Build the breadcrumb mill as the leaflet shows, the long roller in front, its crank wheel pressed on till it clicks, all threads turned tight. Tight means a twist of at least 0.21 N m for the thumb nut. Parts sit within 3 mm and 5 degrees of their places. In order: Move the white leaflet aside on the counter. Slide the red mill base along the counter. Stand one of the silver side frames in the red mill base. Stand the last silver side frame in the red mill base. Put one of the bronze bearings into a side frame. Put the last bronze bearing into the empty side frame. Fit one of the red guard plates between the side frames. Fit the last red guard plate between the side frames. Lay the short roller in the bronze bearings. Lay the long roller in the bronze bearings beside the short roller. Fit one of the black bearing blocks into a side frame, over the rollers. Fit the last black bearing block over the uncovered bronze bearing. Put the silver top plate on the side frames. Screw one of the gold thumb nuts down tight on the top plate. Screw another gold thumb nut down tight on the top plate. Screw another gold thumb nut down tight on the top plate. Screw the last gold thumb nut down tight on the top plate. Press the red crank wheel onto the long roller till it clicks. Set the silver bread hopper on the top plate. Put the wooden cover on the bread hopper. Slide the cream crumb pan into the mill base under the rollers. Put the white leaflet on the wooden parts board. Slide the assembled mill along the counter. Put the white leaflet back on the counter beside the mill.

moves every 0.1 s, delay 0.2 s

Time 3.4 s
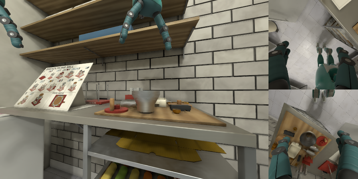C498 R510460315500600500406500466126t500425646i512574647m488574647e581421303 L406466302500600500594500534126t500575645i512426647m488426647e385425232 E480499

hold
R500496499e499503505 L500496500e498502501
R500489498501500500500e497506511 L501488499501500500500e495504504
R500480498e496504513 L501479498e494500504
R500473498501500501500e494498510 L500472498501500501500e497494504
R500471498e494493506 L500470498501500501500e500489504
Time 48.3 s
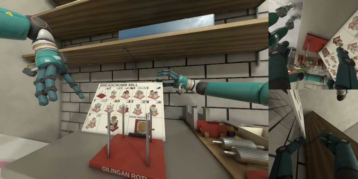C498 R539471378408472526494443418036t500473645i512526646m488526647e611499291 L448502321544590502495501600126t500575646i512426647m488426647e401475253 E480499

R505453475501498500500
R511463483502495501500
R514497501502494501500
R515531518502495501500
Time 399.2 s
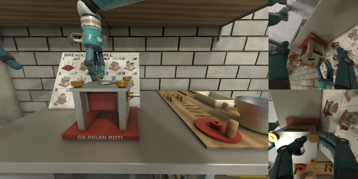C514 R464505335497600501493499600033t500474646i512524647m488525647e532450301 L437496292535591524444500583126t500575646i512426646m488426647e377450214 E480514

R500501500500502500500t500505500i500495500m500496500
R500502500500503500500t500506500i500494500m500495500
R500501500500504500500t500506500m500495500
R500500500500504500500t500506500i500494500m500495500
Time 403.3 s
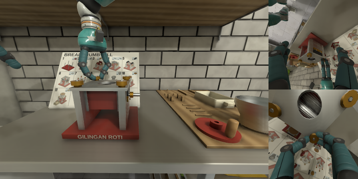C514 R464505335497600500419498441015t500483645i512515646m488516646e528438296 L437496292535591524444500583126t500575646i512426646m488426647e377450215 E480514

hold
R500500500500500500500
hold
hold
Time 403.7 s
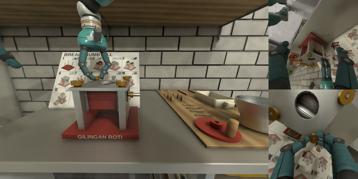C514 R464505335497600500419498441015t500483645i512515646m488516646e528438296 L437495292535591524444500583126t500575646i512426646m488426647e377450214 E480514

hold
Rt500527486i500478490m500479491
Rt500512496i500491497m500491497
Rt500499500i500501500m500501500
Rt500498500i500502500m500502500
Rt500497500i500503500m500503500
Rt500497500i500504500m500503500
Rt500490500i500512500m500510500
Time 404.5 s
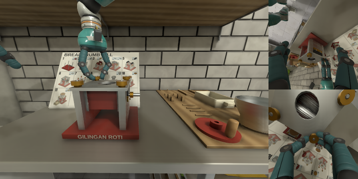C514 R464505335497600500419498442020t500480646i512517647m488519646e528438296 L437496292535591524443500583126t500575646i512426646m488426647e377450215 E480514

Ri500514500
Ri500510500
Ri500504500
R500499500
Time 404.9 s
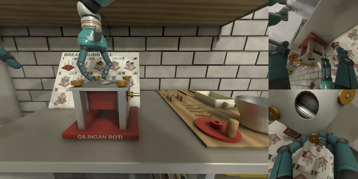C514 R464505335498600500419498442041t500471646i512529647m488528646e528438296 L437496292535591524444500583126t500575646i512426646m488426647e377450215 E480514

R501491499500499500500i500499500
R503481499501497500500
R517480495501490501500
R533486491501480501500
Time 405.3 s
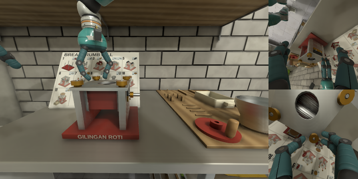C514 R464501334497600501420498440042t500470646i512530647m488529646e529436295 L437496292535591524444500583126t500575646i512426646m488426647e377450214 E480514

R543491489502472502500
R546494487501468503500
R545498487501466503500
R542502487501465502500
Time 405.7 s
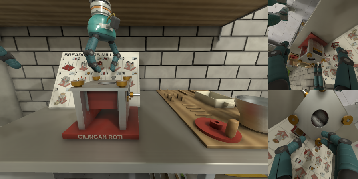C514 R481497330494600503447499415042t500470646i512529647m488529646e551427297 L437496292535590524444500583126t500575646i512426646m488426647e377450214 E480514

R540505488500465502500
R538506489499465503500
R537507490499465503500
R536508490499465503500
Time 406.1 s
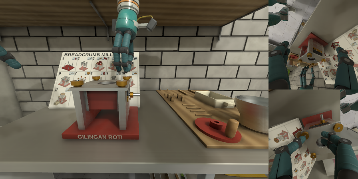C514 R498498325489599501497501400042t500470646i512529647m488529646e573429297 L437496292535590524444500583126t500575646i512426646m488426647e377450215 E480514

R535509490499465503500e537511495
R534510490498465503500e534510493
R534511490498464503500
R534510491498464503500
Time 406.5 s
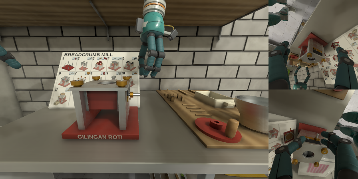C514 R513502320485599494546502411042t500470646i512529647m488529646e589433295 L437496292535590524444500583126t500575646i512426646m488426647e377450215 E480514

R535512491497465502500
R535512490497465502500
R536512489497464502500
R538512489497464501500
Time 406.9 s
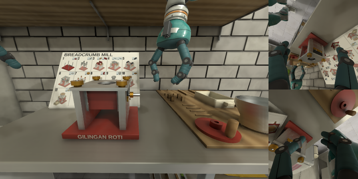C514 R528507316487598485584503446042t500470646i512529647m488529646e601440292 L437496292535591524444500583126t500575646i512426646m488426647e377450214 E480514

R539513489497465501500e518505489
R540514489497467501500e519505487
R538513489497470500500
R535511490497475500500
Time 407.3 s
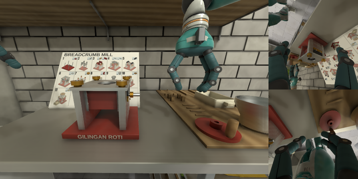C514 R543512312495598478599503489042t500470646i512529647m488529646e610443287 L437496292535591524444500583126t500575646i512426646m488426647e377450215 E480514

R527510492498482500500
R519507494499488500500
R510504497499494499500
R504502499500498499500
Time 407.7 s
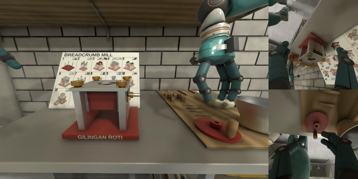C514 R557517307503597476597503523042t500470646i512529647m488529646e617446282 L437496292535591524444500583126t500575646i512426646m488426647e377450214 E480514

hold
R500500500500500500500
hold
hold
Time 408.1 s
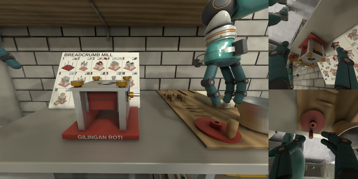C514 R558518307504597475597502525042t500470646i512529647m488529646e617446282 L437496292535591524444500583126t500575646i512426646m488426647e377450215 E480514

hold
R499508501
R499517502501500500500
R499525501
R499527501501499499500
R500526500
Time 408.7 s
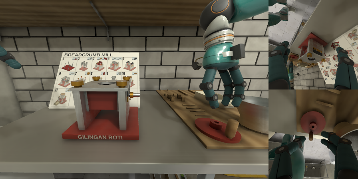C514 R558524308504597476597502525042t500470646i512529647m488529646e616448284 L437496292535591524443500582126t500575646i512426646m488426647e377450214 E480514

R500521500
R500517500
R500513500
R500507500
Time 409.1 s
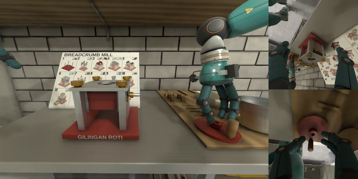C514 R558533308505597476597501526042t500470646i512529647m488529646e615451286 L437496292535591524443500583126t500575646i512426646m488426647e377450214 E480514

hold
hold
Rt500504500i500496500m500496500
Rt500505500i500495500m500495500
